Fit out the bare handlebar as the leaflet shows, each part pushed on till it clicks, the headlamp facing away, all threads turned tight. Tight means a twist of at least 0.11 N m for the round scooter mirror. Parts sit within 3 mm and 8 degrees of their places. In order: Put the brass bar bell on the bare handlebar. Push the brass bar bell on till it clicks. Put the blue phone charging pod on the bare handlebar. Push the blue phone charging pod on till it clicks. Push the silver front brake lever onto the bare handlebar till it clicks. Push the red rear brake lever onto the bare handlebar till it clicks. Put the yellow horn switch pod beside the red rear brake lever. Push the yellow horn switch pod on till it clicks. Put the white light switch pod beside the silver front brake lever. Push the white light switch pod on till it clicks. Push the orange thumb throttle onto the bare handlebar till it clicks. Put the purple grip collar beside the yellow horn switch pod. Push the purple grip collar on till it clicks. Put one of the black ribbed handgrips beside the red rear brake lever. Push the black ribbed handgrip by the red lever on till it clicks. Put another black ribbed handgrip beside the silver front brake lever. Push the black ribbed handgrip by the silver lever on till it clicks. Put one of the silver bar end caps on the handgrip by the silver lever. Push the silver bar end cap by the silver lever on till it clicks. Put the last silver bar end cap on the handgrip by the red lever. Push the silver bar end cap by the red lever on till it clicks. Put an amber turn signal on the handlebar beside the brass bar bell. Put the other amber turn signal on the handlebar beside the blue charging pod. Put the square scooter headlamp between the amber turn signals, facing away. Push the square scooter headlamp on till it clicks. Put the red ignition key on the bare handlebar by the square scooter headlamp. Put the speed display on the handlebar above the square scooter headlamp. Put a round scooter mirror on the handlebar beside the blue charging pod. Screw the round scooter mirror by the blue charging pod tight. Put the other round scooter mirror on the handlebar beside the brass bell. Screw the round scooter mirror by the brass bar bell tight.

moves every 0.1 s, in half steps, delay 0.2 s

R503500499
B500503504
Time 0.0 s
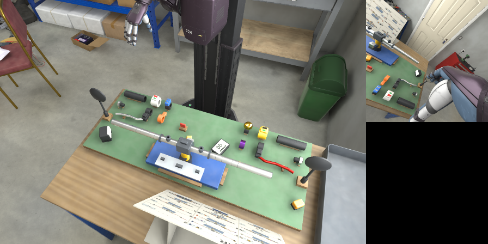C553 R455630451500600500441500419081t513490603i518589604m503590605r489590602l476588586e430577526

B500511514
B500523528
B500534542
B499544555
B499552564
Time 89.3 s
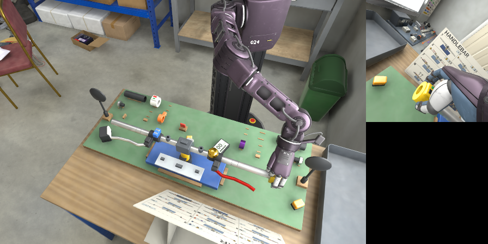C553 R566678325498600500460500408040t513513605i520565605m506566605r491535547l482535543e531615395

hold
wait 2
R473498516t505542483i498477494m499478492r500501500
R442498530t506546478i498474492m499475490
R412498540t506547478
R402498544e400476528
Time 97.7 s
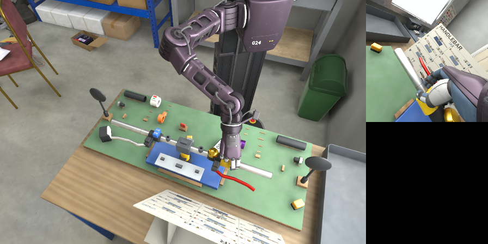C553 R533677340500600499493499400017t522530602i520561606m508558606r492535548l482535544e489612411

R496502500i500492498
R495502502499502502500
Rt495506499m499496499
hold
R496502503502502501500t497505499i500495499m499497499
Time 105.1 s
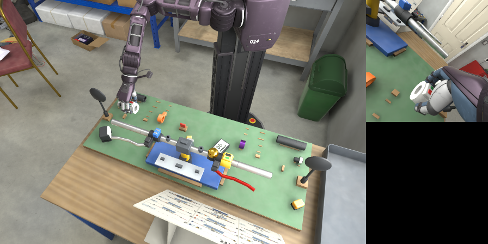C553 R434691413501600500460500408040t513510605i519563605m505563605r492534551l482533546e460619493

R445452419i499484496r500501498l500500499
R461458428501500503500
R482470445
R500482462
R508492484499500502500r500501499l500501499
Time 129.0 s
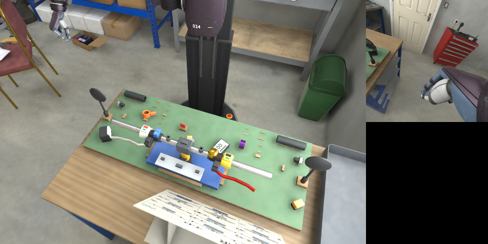C553 R361653488529595490431513429000t512535604i515544606m505537557r491534550l482534546e413619554

hold
hold
R520506485498500499500t501503498
R538516471496502498500t501498500i500502500m500500501r500500501l500500501
R562528452492504498500t500485501i499515502m500500503r500499502
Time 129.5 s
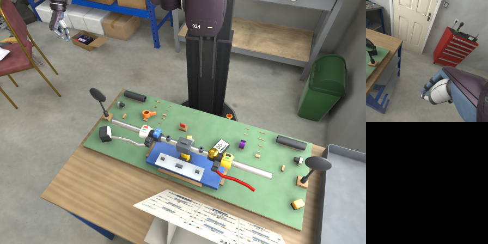C553 R361654488529595490431513429000t512535604i515544606m505537557r491534550l482534546e413619554

R580536438487504498500t500475501i498525501m500500505r500498503l500500503
R596542428482504496500t500476500i498523500r500499503l500500501
R599544425478506494500t500485499l500500501
R603548423477506493500t500494499i499505498l500500501e501506503
R603550423476506495500t500499500r500501501e494510493
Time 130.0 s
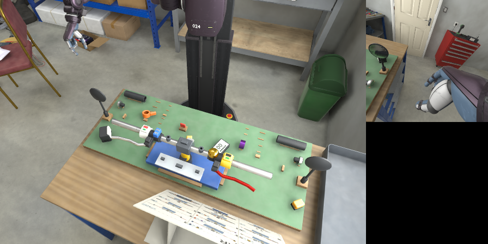C553 R381663473531592477429507430030t512510605i513569607m505537562r491533554l482534548e416619559

R604550421474506494500e487512481
R603552423472506493500i500499500r500501501e482526474
R605552423472506493500i500499500r500500501
R603548423471506495500t501501500
R600544424473504496500
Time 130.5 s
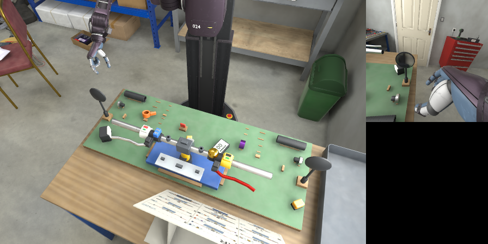C553 R407676454534583456425495434031t512509605i513569605m505537562r491534555l482534549e413625554

R599544423475504497500
R599544423477504498500
R599542423478502499500
R598542425479500497500
R594542427482500496500
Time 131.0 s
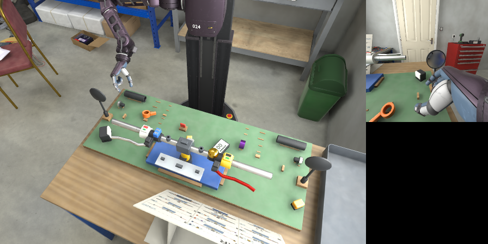C553 R432686434534572439423484438031t513510604i513569605m505537562r491534556l482534549e404629526

R576540443486502496500e513570407
R554534461490502498500e514580460
R523524484e510558494
Re504520495
R503500499
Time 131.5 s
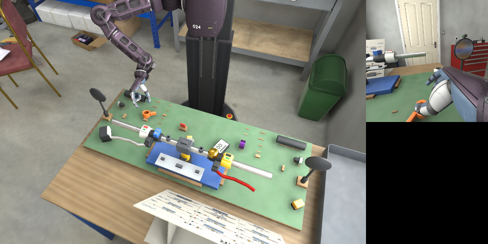C553 R448695422535564432422479441031t513510604i513569605m505537562r491534556l482534549e406636501

Re498508513
hold
hold
hold
hold
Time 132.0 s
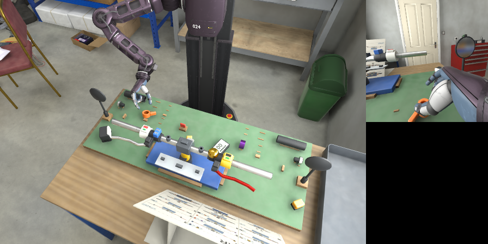C553 R448695422535564431422479441031t513510604i513569605m505537562r491534556l482534549e406640502

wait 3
R502500501
hold
hold
R499514502502500501500
R497530501e503518504
R499540497502502501500e507530499
R503540493e511536496
R506536492e511534496
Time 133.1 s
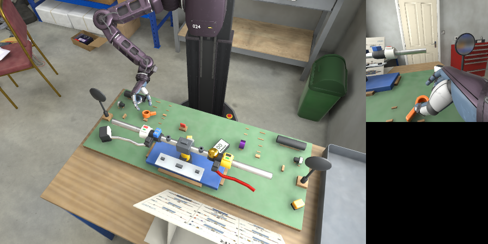C553 R447700422534565432422479441031t513510604i513569605m505537562r491534556l482534549e407644502

R508532493e509530500
R506518496e506520501
R503506499
hold
hold
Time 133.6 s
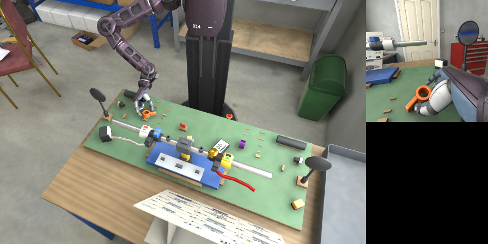C553 R448707420534565432422479441031t513510604i513569605m505537562r491534556l482534549e409650501

hold
R503500499501500503500t500505500i500495500l501499501
R504500497
Ri500495500
R503500499t500504500i500495500
Rt500504500i500495500
Rt500504500i500495500
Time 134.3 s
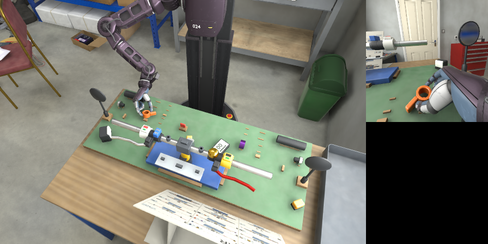C553 R448707420533565432422479441023t513515605i513563605m505537562r492534556l482533550e409650500

Rt500505499i500495499
R502498501t500514497i501486497m500500498r500500498l500500498
R499484502509498504500t502522494i503478493m500500497e496494514
R495470502518496509500t502523494i503477493r500500497e490478517
R490466498532490517500t502524493i503476492m500500497l501500498e487458505
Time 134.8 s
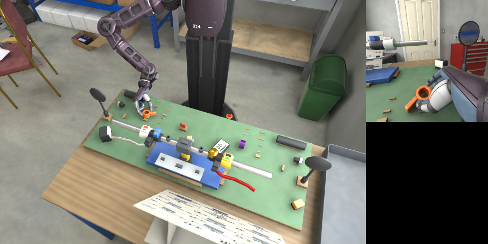C553 R448706420533567433422479440019t513517604i513561605m505537560r492533554l482533548e409649501

R490470489542484524500r500500498
R487480481548480529500t502525493m500500497r500500498l501501498
R490490475549478532500r500500498l500500498
R490496475547476536500
R491498476546476539500m500500498r500500498l500500498
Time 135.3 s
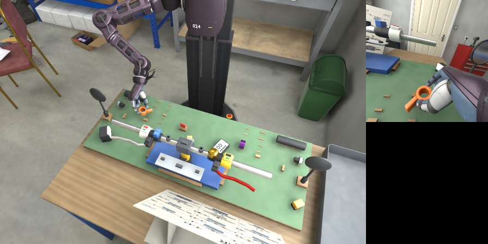C553 R445701418525588460433486427019t513517604i512560605m505537557r492533552l483533546e407641499

R492500479542476542500e518466433
R492500479539474543500e525462428
R492498479537474544500t501524493m500501498r500501498l500501499e529462430
R494498480536474546500
R495500482531472546500
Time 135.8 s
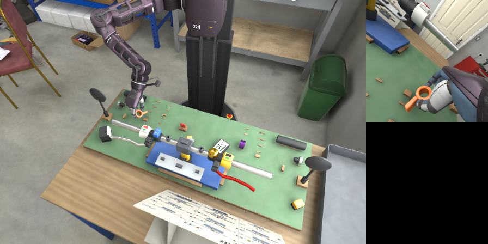C553 R441701413492600501456497410019t513517604i512560605m505537554r492533549l482534544e413631480

R493500481531472548500
R493502481528470549500
R493502481523470549500
R493506481521468550500e543498452
R492510483517470548500e544502454
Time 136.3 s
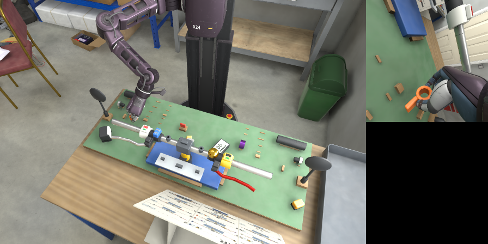C553 R437702409450585517479507403019t513517604i512560605m505538553r492534548l482534543e422628466

R495516487514476540500
R499518493509482528500
R501512498504490515500
hold
R501500503
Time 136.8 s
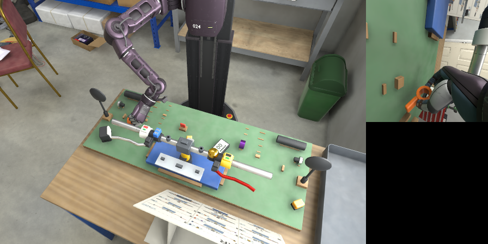C553 R435704405425565514494514401019t513517604i512560605m505538553r492534548l482534543e430629458

R502500501500500500500
hold
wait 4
R503496504
hold
hold
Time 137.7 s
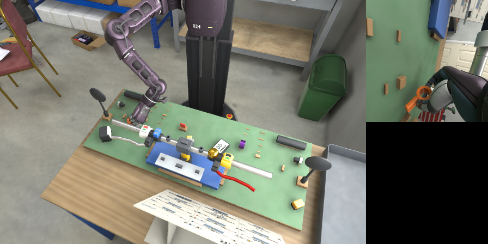C553 R435705405424564513494514401019t513517604i512560605m505538553r492534548l482534543e430630458

hold
R502508501
R502518501
hold
R504506502
hold
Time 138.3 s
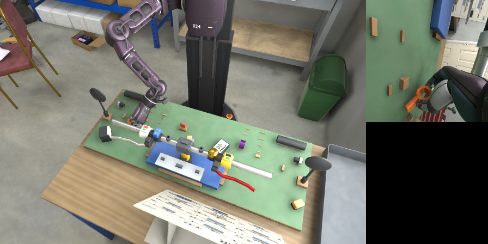C553 R435707406424564513494514401019t513517604i512560605m505538553r492534548l482534543e430631458

hold
hold
Rt500513497i502488497r500501500
Rt501500500i500499500r500500499
Rt500498500i500502500r500499500
Rt500496500i500504500r500499500
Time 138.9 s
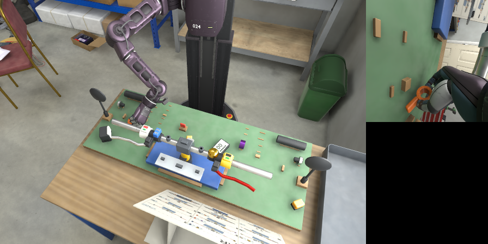C553 R435707406424564513494514401020t512517604i512561605m505538553r492535548l482534543e431631458

Rt500490500i500510500m500499502r500500502l500500501
Ri501511500m500499506r500500503
Rt501494500i501506500m500498506r500501504l500499504
Rt501499500m500499506r500500504l500499503
Rm500500504
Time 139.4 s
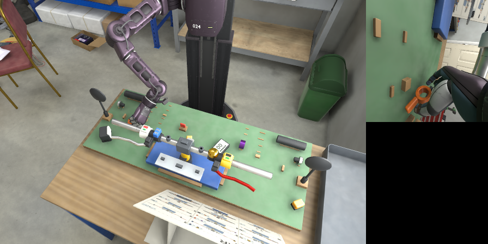C553 R435707406424564513494514401035t512507605i512572605m505537557r492534550l482534544e431631458

Rr500499502l500500501
Rr500500502l500500501
Rr500500502l501499503
R506484501m500500501
R513462500l500500501e503464495
R519444498l500500501
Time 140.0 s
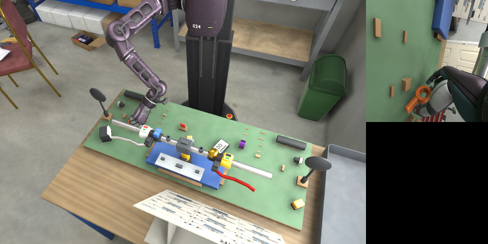C553 R435707406424564513494514401035t513507605i513572605m505536562r492534555l482533549e431631458

R521442497e518440486
R519452498e517448488
Re510470494
R504494502
hold
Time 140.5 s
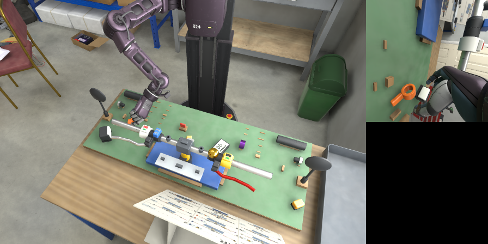C553 R439695405424564513494514401035t513507605i513572605m505536562r492534555l482532550e433620456

hold
hold
R498494504498500490500t500504500i500496500
R491492505495502478500t501512499i501487499m500500499l500500499
R482490505490504464500t500503500i500497500m500501500l500501500
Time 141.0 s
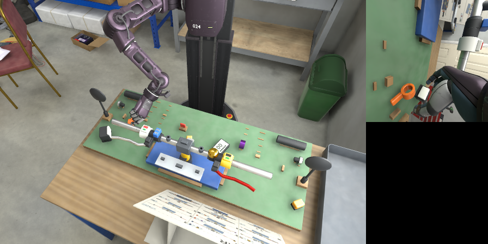C553 R439695405424564513494514401034t513507605i513572605m505536562r492534555l482532550e433620456

R480490506488504455500t500515498i501485498m500500499r500500499l500501499
R480488506486504445500t499496500i499505500m500500501r500500501l500500501e428510583
R480486506486502440500
R480486506486502440500r500500501
R480486506486500440500
